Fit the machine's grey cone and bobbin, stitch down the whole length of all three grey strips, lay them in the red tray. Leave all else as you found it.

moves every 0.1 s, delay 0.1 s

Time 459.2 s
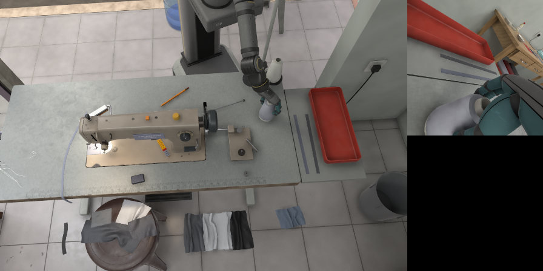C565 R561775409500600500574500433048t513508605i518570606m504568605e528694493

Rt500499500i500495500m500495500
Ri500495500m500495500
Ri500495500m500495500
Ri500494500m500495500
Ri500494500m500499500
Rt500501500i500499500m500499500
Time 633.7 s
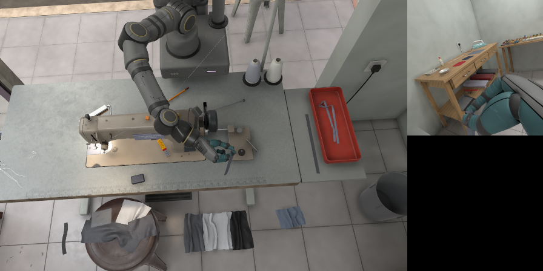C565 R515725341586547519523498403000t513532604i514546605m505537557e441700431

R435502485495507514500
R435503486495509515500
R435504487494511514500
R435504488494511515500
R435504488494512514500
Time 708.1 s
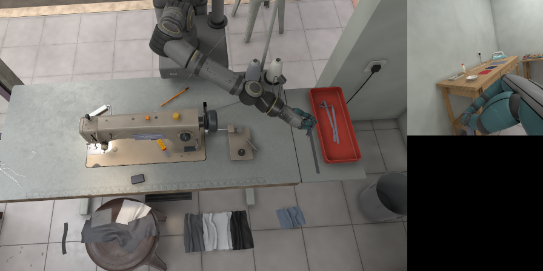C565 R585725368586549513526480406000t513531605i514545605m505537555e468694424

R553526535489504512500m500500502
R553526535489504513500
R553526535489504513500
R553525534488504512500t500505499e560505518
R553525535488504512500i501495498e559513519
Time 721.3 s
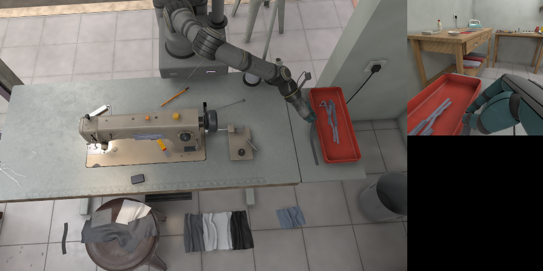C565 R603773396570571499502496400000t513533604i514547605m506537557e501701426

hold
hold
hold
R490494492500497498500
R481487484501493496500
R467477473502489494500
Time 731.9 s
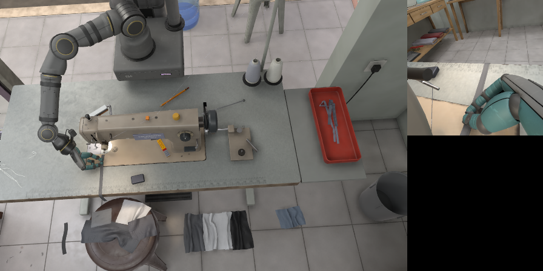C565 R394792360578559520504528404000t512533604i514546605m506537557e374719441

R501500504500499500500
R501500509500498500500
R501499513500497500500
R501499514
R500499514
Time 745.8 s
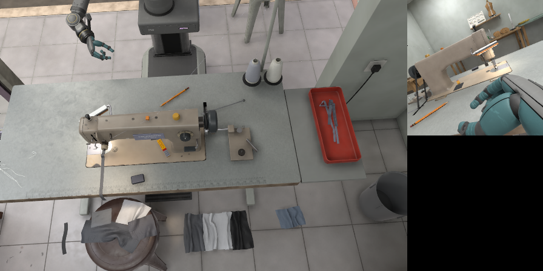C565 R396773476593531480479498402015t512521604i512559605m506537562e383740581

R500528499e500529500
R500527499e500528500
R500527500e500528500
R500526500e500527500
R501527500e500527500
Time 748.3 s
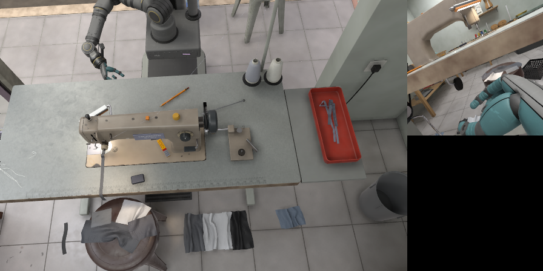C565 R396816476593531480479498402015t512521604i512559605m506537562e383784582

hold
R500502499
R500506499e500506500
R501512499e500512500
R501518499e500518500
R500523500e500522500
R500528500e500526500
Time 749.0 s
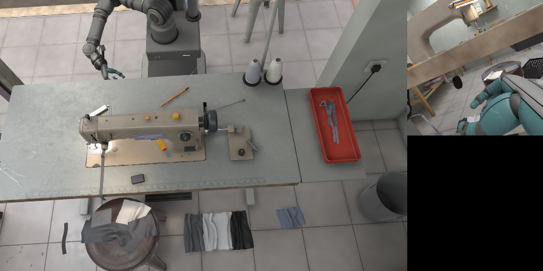C565 R396819475593531480479498402015t512521604i512559605m506537562e383787581

R500533500e500530500
R500532499e500531500
R500531499e500530499
R500528499e500529500
R501529500e500529500
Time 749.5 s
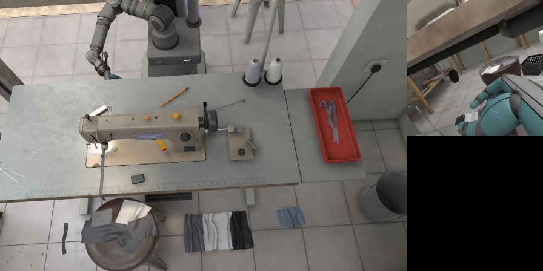C565 R396834475593531480479498402015t512521604i512559605m506537562e383802581

R500527500e500528500
R500527500e500527500
R500527499e500527500
R500528499e500528500
R500529499e500528500
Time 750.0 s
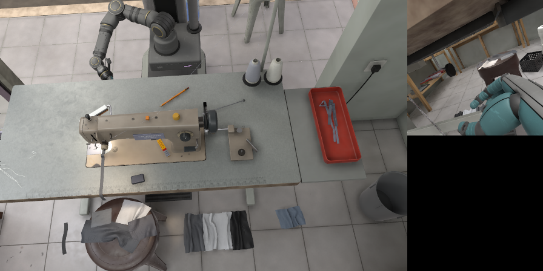C565 R396844476593531480479498402015t512521604i512559605m506537562e383812581

R500528500e500528500
R501526500e500527500
R501526500e500526500
R500526499e500526500
R500526499e500526500
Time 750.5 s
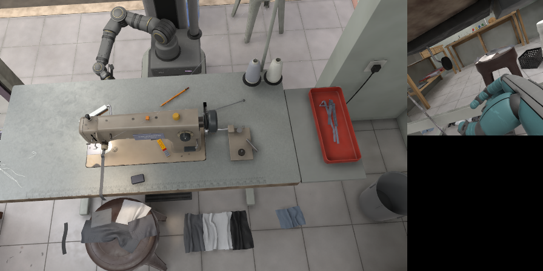C565 R396856476593531480479498402015t512521604i512559605m506537562e383823581

R500526499e500526500
R500526500e500526500
R500526500e500526500
R500525500e500525500
R500524499e500524500
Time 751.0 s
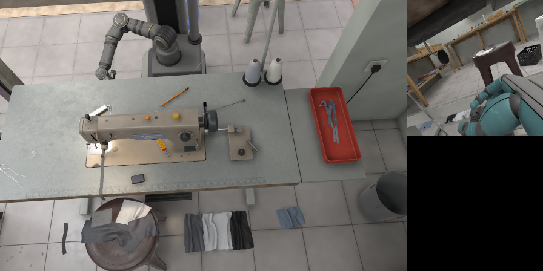C565 R396868475593531480479498402015t512521604i512559605m506537562e383835581

R500522499e500523500
R500520499e500522500
R500515500e501518501
hold
hold
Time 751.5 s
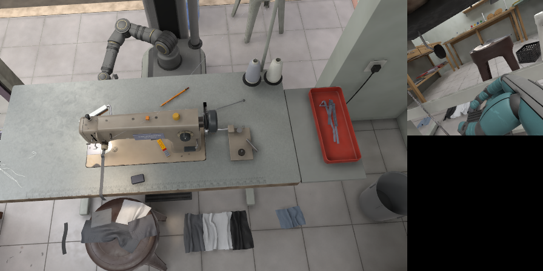C565 R396877475593531480479498402015t512521604i512559605m506537562e383845581

hold
hold
hold
hold
B503501500
B511503500
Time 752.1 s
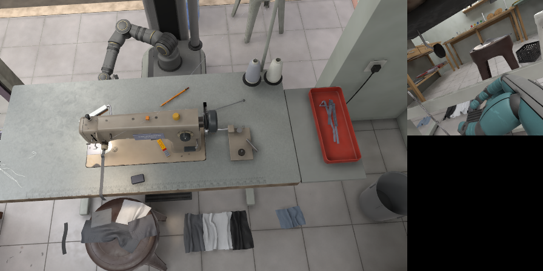C565 R396877475593531480479498402015t512521604i512559605m506537562e383845581

B523505501
B535508501
B546510501
B555512501
B562514502
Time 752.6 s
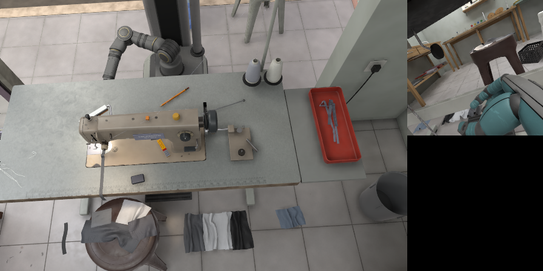C565 R400877460593531480479498402015t512521604i512559605m506537562e386845569

B566516502
B569516502
B570516502
B568515502
B564515502
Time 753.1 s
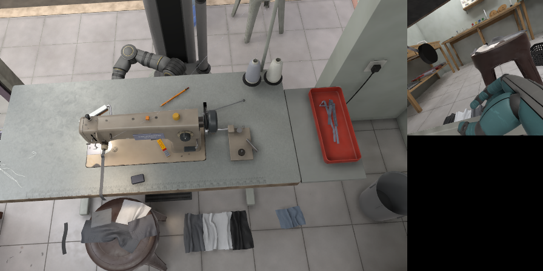C565 R410877427593531481480498402015t512521604i512559605m506537562e395845536

B558513501
B551512501
B541509501
R500500500 B529507501
B517504501
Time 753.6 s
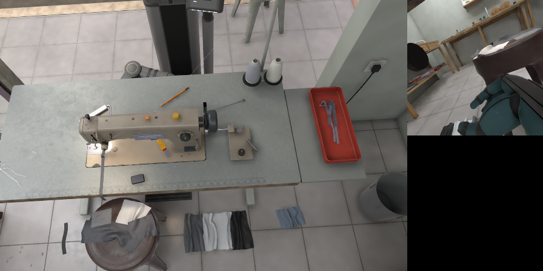C565 R418878401593531481481498402015t512521604i512559605m506537562e403845508

hold
hold
hold
hold
hold
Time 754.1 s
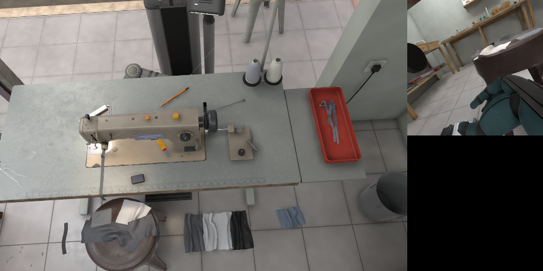C565 R418878398593531481481498402015t512521604i512559605m506537562e404845504

R493505492499499503500t500503500i500496500
R486511483498498506500t500504500
R475519470497497510500i500496500
R469524462497496513500t500504500i500495500
R467530456498496516500
R471536456500496518500t500503500i500495500
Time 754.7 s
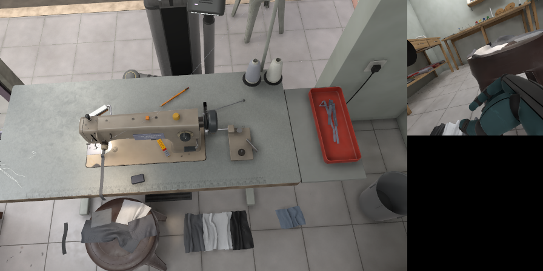C565 R411883390590539483484494401008t513525604i513554605m506537562e401848494

R485544460504497518500t500503500i501495500
R500551466509499517500t500503500i501495500
R517555476515501515500t500503500
R529556484518502513500t500504500
R537554491520503512500t500502499i500497499e503489477
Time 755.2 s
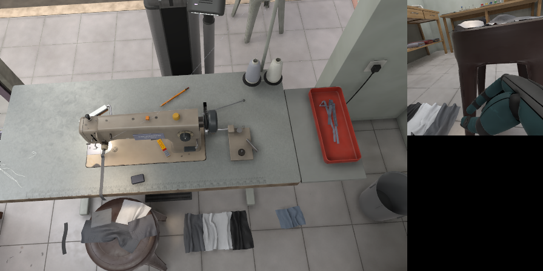C565 R406903375579561491490498401001t513529604i514547605m506537562e400851472

R541553494521504511500t501505499i501494498m500500497e506485473
R542552495521504510500t500499500i499500500m499500500
R541553495521504510500t500503499i500498499m499500500
R541552495521504510500t500503499i500497499m500500498
R541553495521504510500t500504499
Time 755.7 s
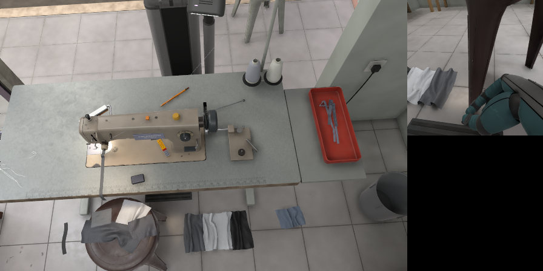C565 R422926372569572508484526405000t513532604i514544605m505537561e403846459

R541553494521504510500
R541553494521504510500t500501500i500499500m500500497
R539551494520503510500
R536547495518503509500t500499501i500503501m500500504
R526539496513502507500
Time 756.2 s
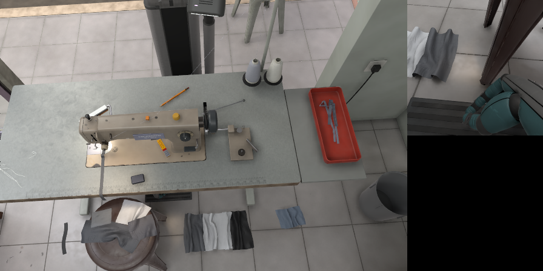C565 R441951370559575530472553420000t513533604i514543605m505537557e421848431

R518531498508501505500
R509524499504501503500m500500502
R505521500
R502519500
R500519500500500500500
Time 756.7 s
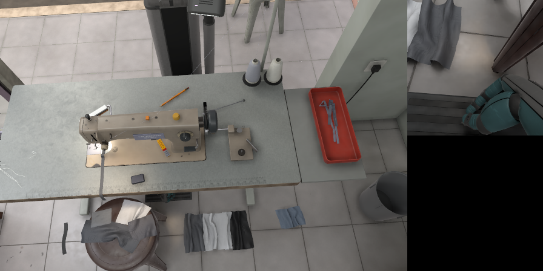C565 R447963369555575537468560427000t513532604i514546605m505537563e428854425

R500520501i499503501
R501521502
R501522503i498508503
R501521503i498511504
R502518504i497514504
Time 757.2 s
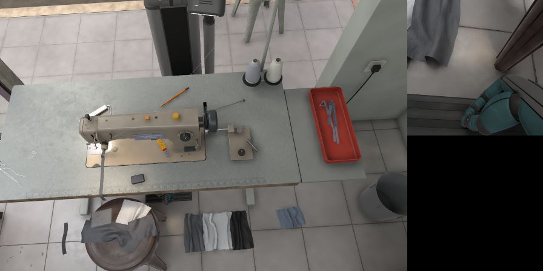C565 R447970368555575536467559426000t513529605i515538602m505537563e430864425

hold
Ri497517505
R502507505i496520505
Rt500505499i496522506
Rt500506499i496523506
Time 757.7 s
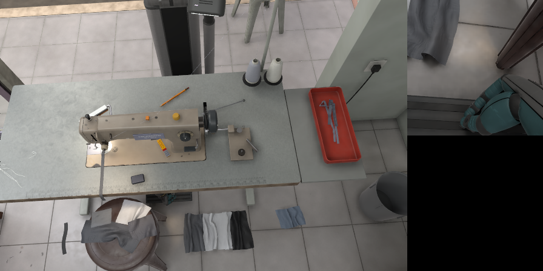C565 R447973368555575536467560427000t513528605i515537602m505537563e431865425

Ri496524506
Rt500504499i495526506
Rt500503499i495527506
Ri495529506
Ri494531505
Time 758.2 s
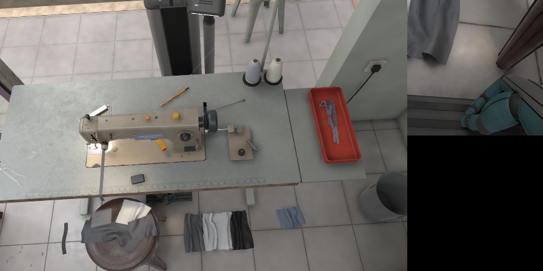C565 R447973368555575536467560427000t512530605i515538602m505537563e431865425

Ri494533505
Ri494535504
Ri494536504
Ri494537503
hold
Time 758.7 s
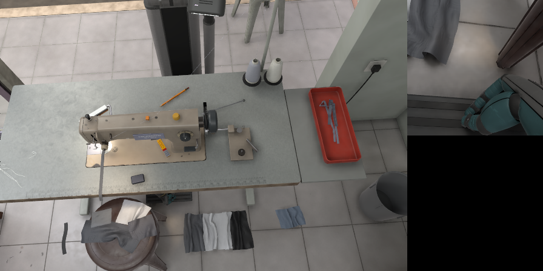C565 R447972369555575537468560427000t512530605i515540604m505537563e431865425

Ri494538502
hold
hold
Ri494537502
Ri494536502
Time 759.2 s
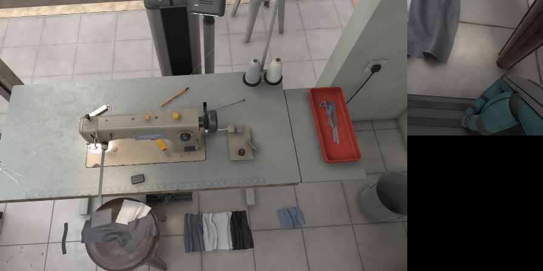C565 R447972369555575537468560427000t512530605i514540604m505537563e431865425

hold
Ri494535503
Ri494537502
Ri494536502
hold
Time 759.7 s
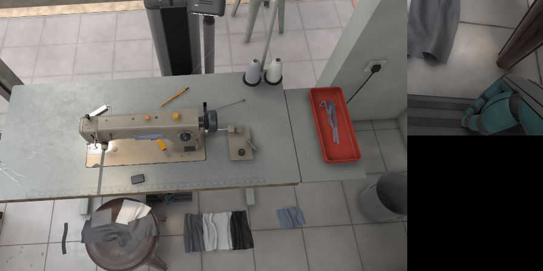C565 R447972369555575537468560427000t512530605i515540604m505537563e431865425

hold
Ri494536504
Ri494537504
hold
Ri494538503
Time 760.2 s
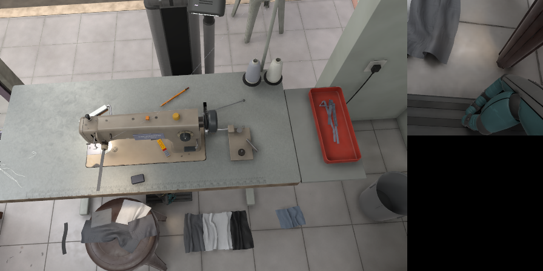C565 R447972369555575537468560427000t512531605i514542603m505537563e431865425

hold
Ri494539502
Ri494540502
hold
hold
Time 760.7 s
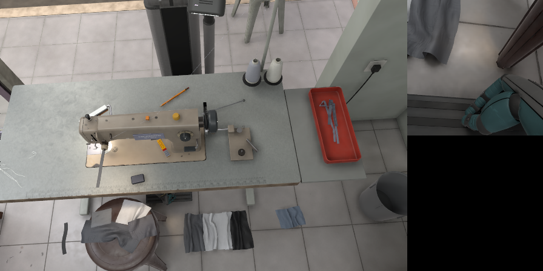C565 R447972369555575537468560427000t512531605i514542604m505537563e431865425

hold
hold
hold
hold
hold
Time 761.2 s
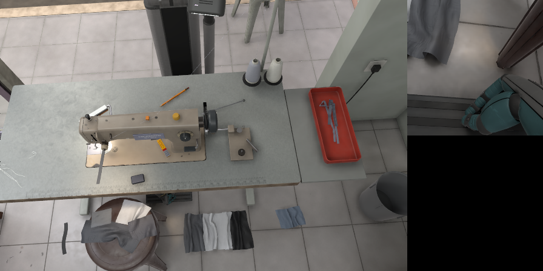C565 R447972369555575537468560427000t512531605i514542604m505537563e431865425

hold
hold
hold
hold
hold
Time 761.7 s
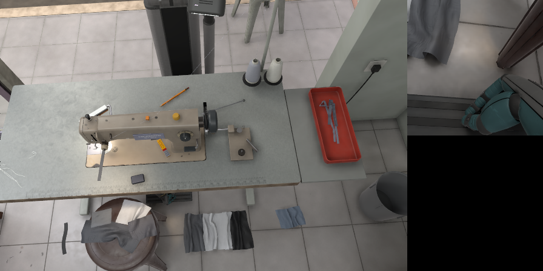C565 R447972369555575537468560427000t512531605i514542604m505537563e431865425

hold
hold
hold
hold
hold
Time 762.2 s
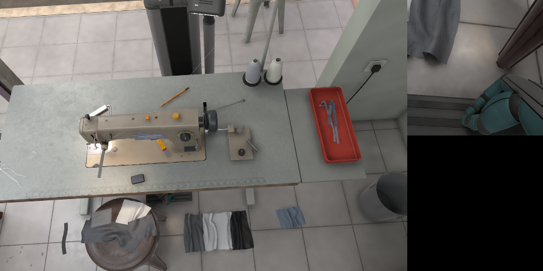C565 R447972369555575537468560427000t512531605i514542604m505537563e431865425

hold
hold
hold
hold
hold
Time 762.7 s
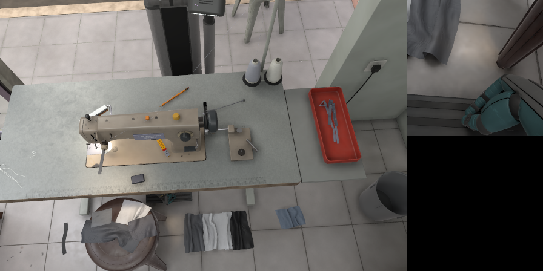C565 R447972369555575537468560427000t512531605i514542604m505537563e431865425

hold
hold
hold
hold
hold
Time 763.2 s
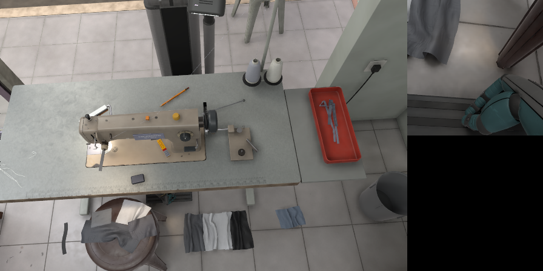C565 R447972369555575537468560427000t512531605i514542604m505537563e431865425

hold
hold
hold
hold
hold
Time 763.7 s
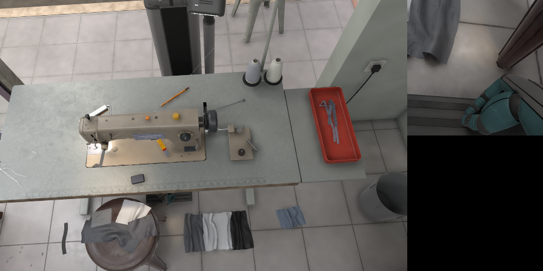C565 R447972369555575537468560427000t512531605i514542604m505537563e431865425

hold
hold
hold
hold
hold
